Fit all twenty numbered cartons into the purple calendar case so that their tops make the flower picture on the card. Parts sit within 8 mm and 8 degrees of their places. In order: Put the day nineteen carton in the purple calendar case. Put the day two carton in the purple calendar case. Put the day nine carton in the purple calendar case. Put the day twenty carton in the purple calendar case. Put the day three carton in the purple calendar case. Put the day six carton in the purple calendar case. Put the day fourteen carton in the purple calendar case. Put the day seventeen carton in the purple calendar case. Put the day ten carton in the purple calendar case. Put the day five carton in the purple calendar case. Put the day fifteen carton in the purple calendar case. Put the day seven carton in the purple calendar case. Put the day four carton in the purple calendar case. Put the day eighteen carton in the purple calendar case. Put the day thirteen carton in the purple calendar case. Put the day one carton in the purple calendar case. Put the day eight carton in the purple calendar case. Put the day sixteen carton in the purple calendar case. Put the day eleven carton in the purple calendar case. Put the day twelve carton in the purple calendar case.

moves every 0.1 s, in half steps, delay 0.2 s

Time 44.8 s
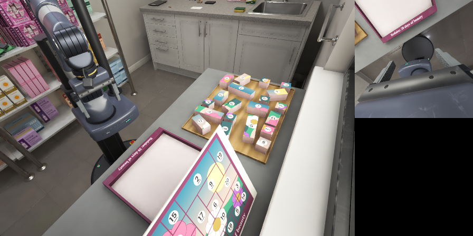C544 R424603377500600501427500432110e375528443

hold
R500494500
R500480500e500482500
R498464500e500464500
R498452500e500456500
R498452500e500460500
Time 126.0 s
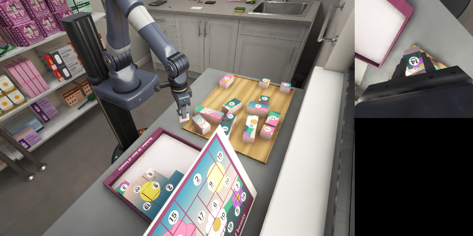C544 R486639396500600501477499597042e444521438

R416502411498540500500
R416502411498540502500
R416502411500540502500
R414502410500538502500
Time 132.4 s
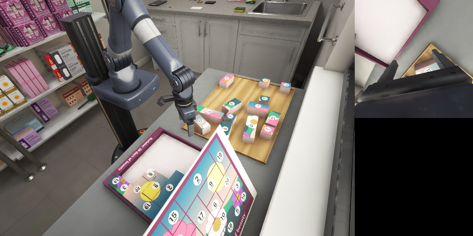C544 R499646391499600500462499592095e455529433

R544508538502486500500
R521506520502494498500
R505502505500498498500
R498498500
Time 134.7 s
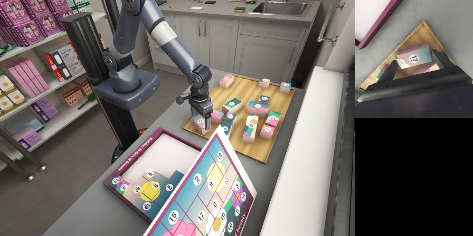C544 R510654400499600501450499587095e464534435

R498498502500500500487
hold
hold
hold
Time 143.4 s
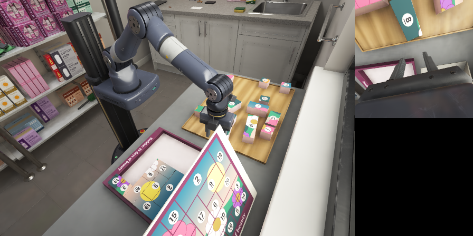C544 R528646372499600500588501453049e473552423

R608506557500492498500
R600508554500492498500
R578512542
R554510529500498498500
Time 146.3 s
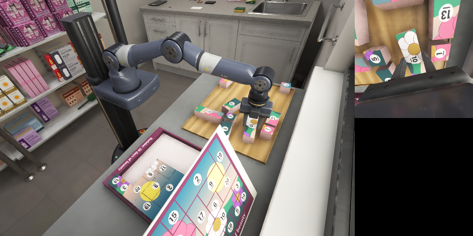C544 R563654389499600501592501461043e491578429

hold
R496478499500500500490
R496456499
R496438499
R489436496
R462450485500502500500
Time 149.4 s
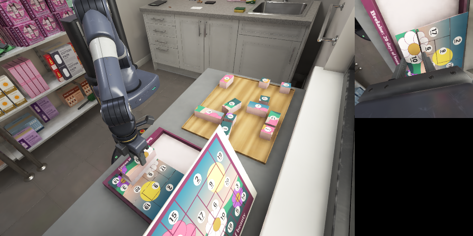C544 R451641345500600501581501441042e431534412

hold
hold
hold
R502498502
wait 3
R500510502498502500500
R500520502
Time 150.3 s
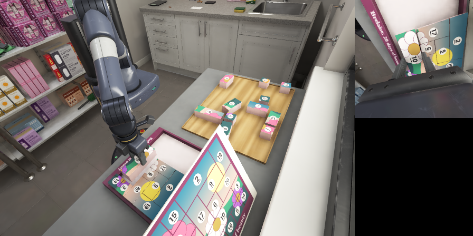C544 R451641346500600501581501441042e431534412

R500526502
R500524500
R498528498
R499530494
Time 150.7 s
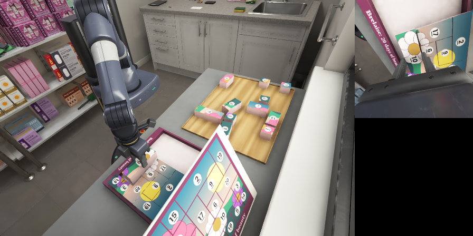C544 R451647346500600500580500441042e432536410

R501526494
R500522498
R500510500
hold
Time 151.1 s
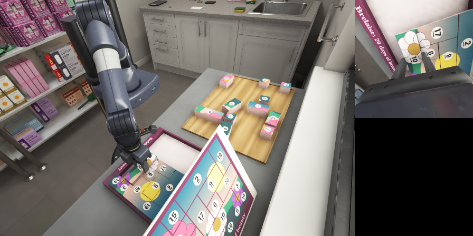C544 R451652344500600501581500441042e433540407

hold
R500500502500500500510
R500500502500500500506
hold
hold
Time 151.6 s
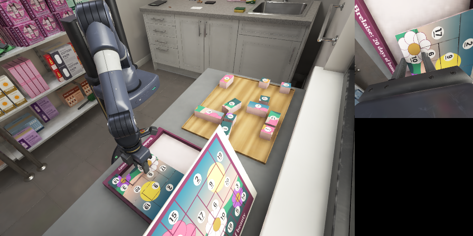C544 R451652344500600500581500441049e433540407

hold
hold
R507484507500504500500
R520470516500508500500
R547468532500518500500
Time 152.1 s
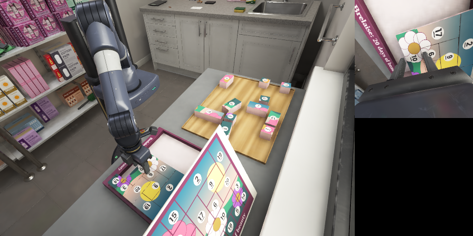C544 R452651345500600501580500440048e433539408

R575476551500530500500
R593486564500540500500
R598492567500544500500
R598494567500548500500
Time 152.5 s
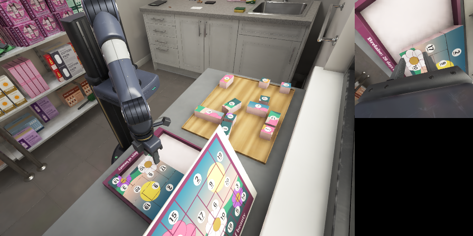C544 R469646356500600500562500422048e440535415

R600496570500552498500
R598498567500552498500
R598498567500554498500
R598500567500554498500
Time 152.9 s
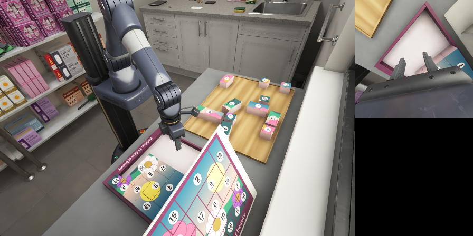C544 R489646369499600500533500406048e450534422

R600502570500556498500
R598502567500554500500
R598502565500552500500
R598504567500550498500
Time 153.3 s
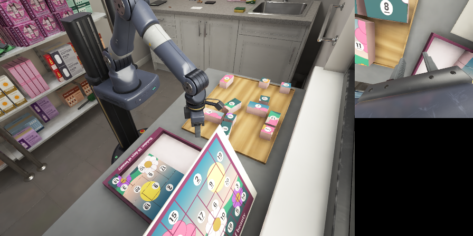C544 R510646383499600499493499400048e461536429

R596506567500548498500
R593506564500544498500
R591508560500540498500
R569510546500528498500
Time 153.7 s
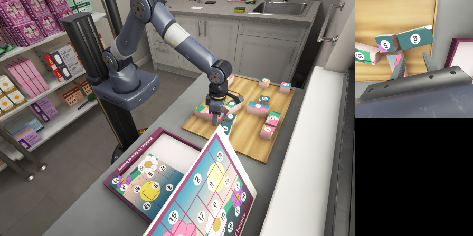C544 R535648399499600499455499411048e473542435

R547510534500518498500
R520504516500510498500
hold
R498498500
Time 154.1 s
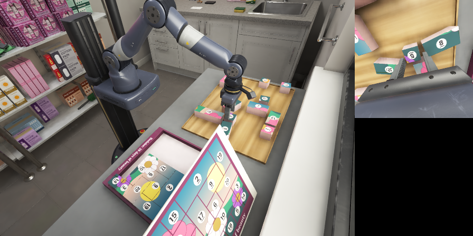C544 R543650405499600499444499417048e479547439

hold
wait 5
R496498497
hold
hold
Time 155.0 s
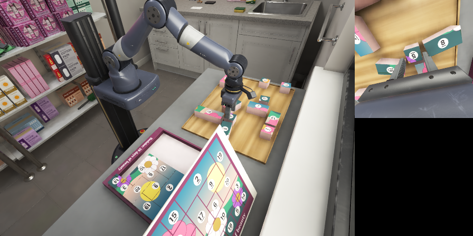C544 R543650405499600499444499417048e479547438

hold
R495506503502498500500
R493516505
R495522503
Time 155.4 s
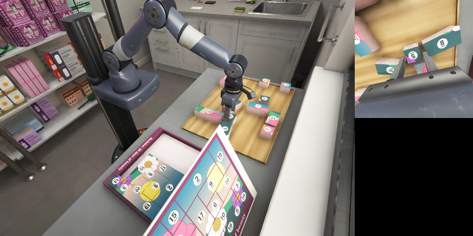C544 R543650405499600500445499417048e479547438

R498518502
R498512502
hold
hold
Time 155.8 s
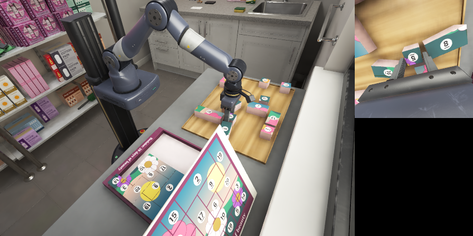C544 R543654405499600500445500417048e480549438

R498498500500500500487
hold
hold
hold
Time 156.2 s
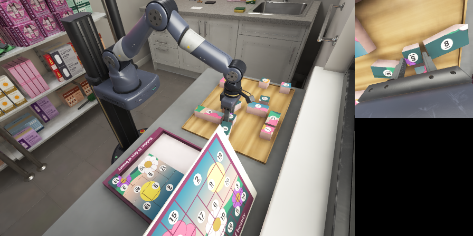C544 R543654405499600500445500417043e481549438

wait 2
R498474500500500500490
R496450499
R492436497500502500500
R485440491500508500500
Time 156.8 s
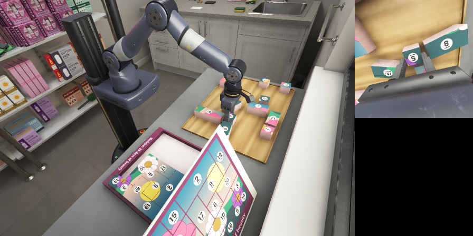C544 R543651405499600500445500417042e479546439

R458454475500528500500
R426470457500550500500
R410482446500564500500
R406490444500570500500
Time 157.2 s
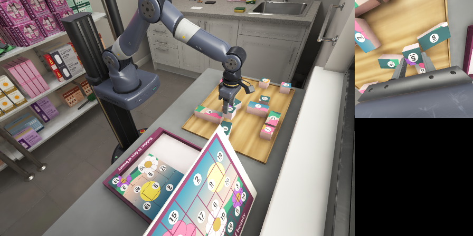C544 R536640402499600500433500426042e471539438

R410494446500572500500
R411494448500576500500
R415496449500576500500
R419498452500574502500
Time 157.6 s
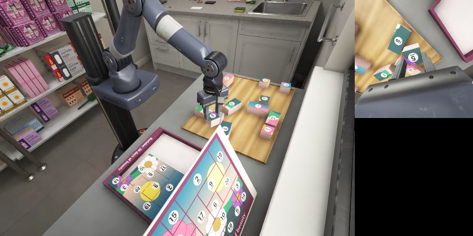C544 R517638390499600501404500471042e460532433

R419498454500574502500
R421498454500574500500
R421498454500576500500
R421500454500576502500
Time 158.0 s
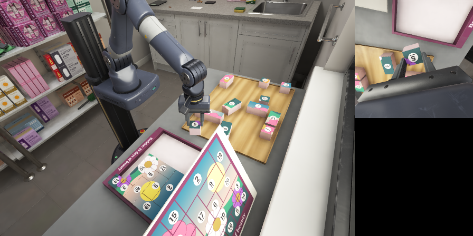C544 R497638378500600501406499533042e452530429

R423498454498576502500
R423500454498574502500
R423500454500574500500
R421500454500574500500
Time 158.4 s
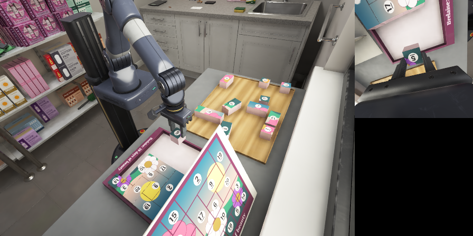C544 R483638369499600501434499575042e444529425

R419500454500574502500
R417502453500576502500
R415504451500574502500
R413504449498574502500
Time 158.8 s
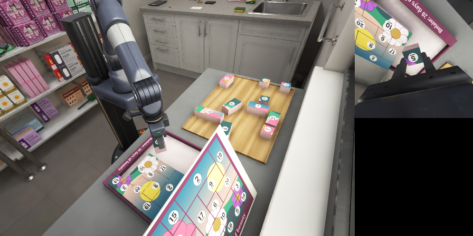C544 R463638358499600502492498600042e436529420

R408506444498574500500
R410508446500568500500
R423508454500554502500
R446508471498534502500
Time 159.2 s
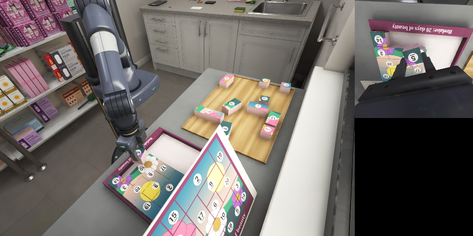C544 R446640348500600502539498592042e428533413

R472504485498518502500
hold
R500498502500500500500
hold
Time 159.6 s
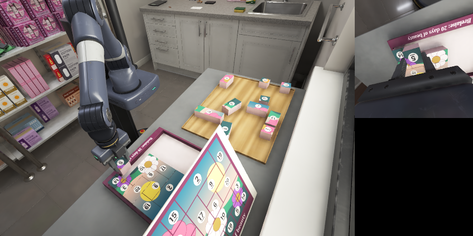C544 R436641342499600502559499580042e425535410

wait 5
R502498502
R504500503
R502500502
hold
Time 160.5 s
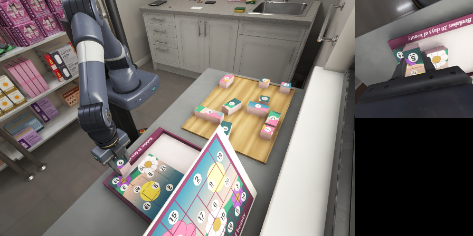C544 R436641342500600502559499581042e425535410

hold
R500504502496500497500
R500512502495500495500
R498516502497502495500
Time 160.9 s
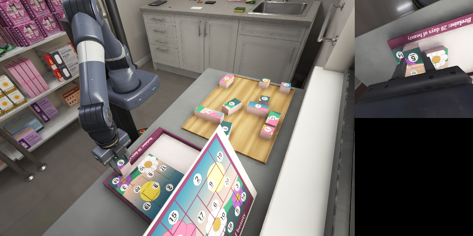C544 R437642342501600500559499581042e425534410

R500520500
R503520496
R503518494
R503522496
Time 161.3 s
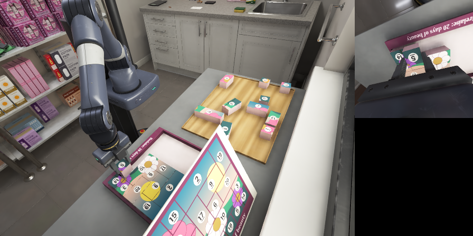C544 R437646342502600499560499580042e424536409

R500524500
R498520500
R498518500
R498510500
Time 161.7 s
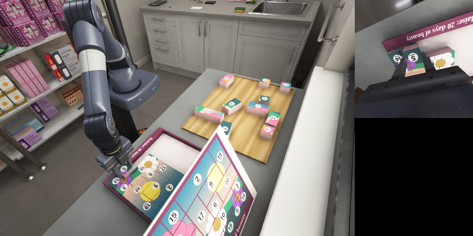C544 R437651341502600499560499580042e425539406

hold
hold
hold
R500498500500498500510
R500498500500498500506
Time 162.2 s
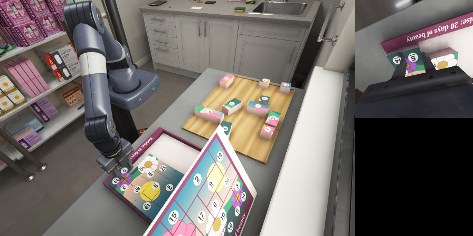C544 R437652341502600499560499580042e425539406

hold
hold
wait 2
R507482505500498500500
R520464512500492500500
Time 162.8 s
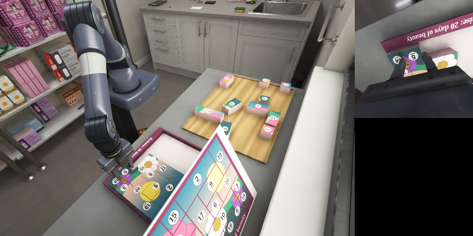C544 R437652341502600499559499581048e425539405

R552460527502476502500
R580466540503460505500
R600476547503450505500
R607484551501444506500
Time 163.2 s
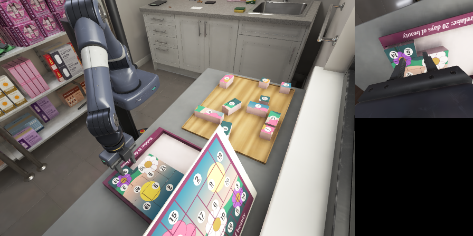C544 R445646344501600500548499588048e430535411

R609488551501440506500
R609492553501436506500
R609494551501432506500
R607496551499432508500
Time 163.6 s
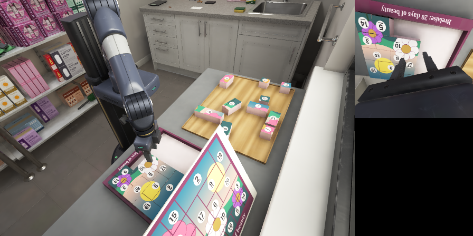C544 R468642355496600501506499600048e442534417

R607496551499430508500
R607496551497428506500
R603498548495430505500
R601498548495432505500
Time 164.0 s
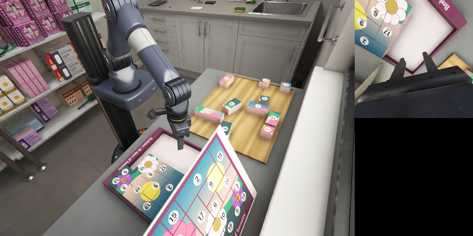C544 R495642367490599495449499586048e455536423

R600498547495430505500
R601498548493428503500
R601500548493430503500
R600498547494432501500
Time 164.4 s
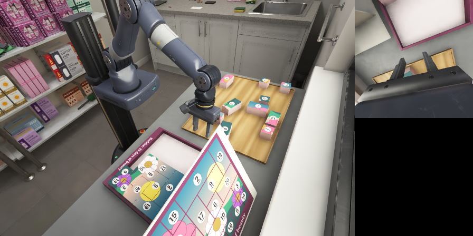C544 R515641376491599487416499554048e466539430

R603498548492428501500
R601498548492430499500
R603502550492430499500
R607500551492430497500
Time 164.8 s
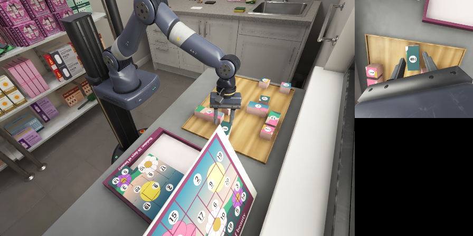C544 R537642386498598479400499503048e476544437

R609500551492432497500
R613502554493430495500
R615504554493430495500
R613502552495434495500
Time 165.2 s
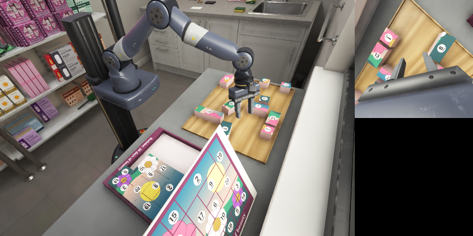C544 R565642398514596476416499446048e485552442

R611504551497440493500
R605506548497446493500
R583506538497460493500
R555506525499474496500
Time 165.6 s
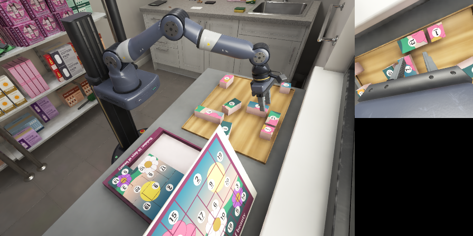C544 R587643408526595482444500417048e495569445

R526502513
R508500503500496498500
hold
hold
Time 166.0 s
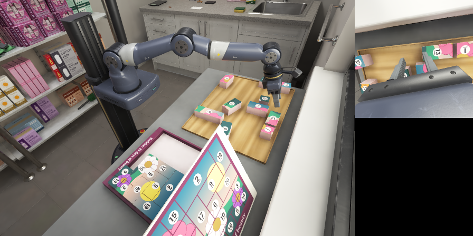C544 R598645413530594486459500409048e499581446

hold
hold
R494498497
hold
hold
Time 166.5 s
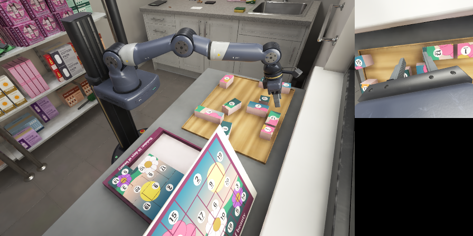C544 R597645413531594486459500409048e499580446

R496498499
hold
hold
B500503500
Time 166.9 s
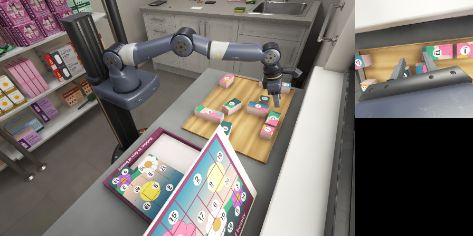C544 R597645412531594486459500409048e499579446

B500513500
B499528500
B499542501
B499551501
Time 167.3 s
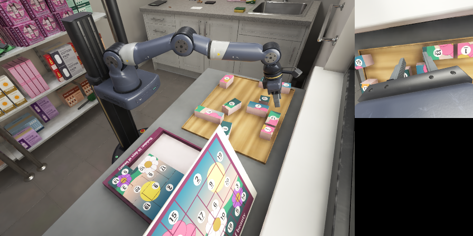C544 R599645415531594486459500409048e502579451

B499558500
B499560500
B499557501
B499552501
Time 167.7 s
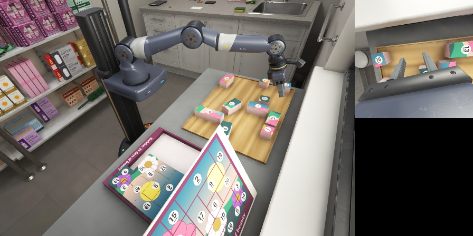C544 R613645438531594486459500409048e515579471

B499543500
B499531500
B500517500
hold
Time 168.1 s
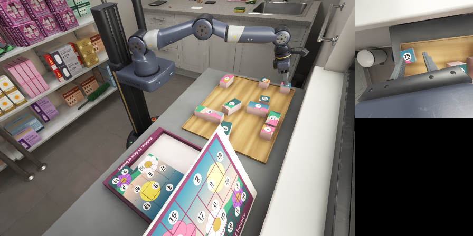C544 R623645453531594486459500409048e525579487

hold
hold
hold
hold
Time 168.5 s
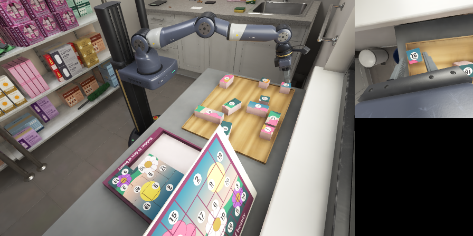C544 R624645455531594486459500409048e526579488

hold
hold
R498496500
R500498498
R500510498
